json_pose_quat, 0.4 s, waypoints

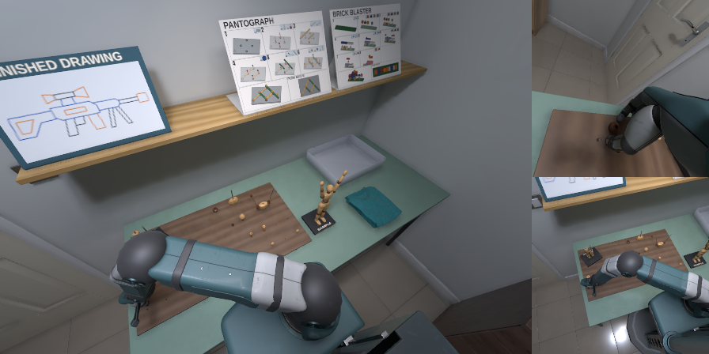R 396 497 26, -3 -5 -100, 58 81 -6, 19, tips 15 24 124, 15 71 125, 6 44 74. Base. Head -28 47. Camera 11 137 947, 61 -32 -73, -46 -89 0
{"arm": {"position": [0.396, 0.497, 0.026], "rotation": [0.009, -0.305, -0.952, 0.028], "gripper": 0.019, "thumb": [0.015, 0.024, 0.124], "index": [0.015, 0.071, 0.125], "middle": [0.006, 0.044, 0.074]}, "base": [0.000, 0.000, 0.000], "head": [-0.481, 0.818]}

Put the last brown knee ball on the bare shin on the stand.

{"arm": {"position": [0.394, 0.498, 0.024], "rotation": [0.008, -0.304, -0.952, 0.027], "gripper": 0.013, "thumb": [0.015, 0.028, 0.124], "index": [0.015, 0.068, 0.125], "middle": [0.006, 0.044, 0.073]}, "base": [0.000, 0.000, 0.001]}
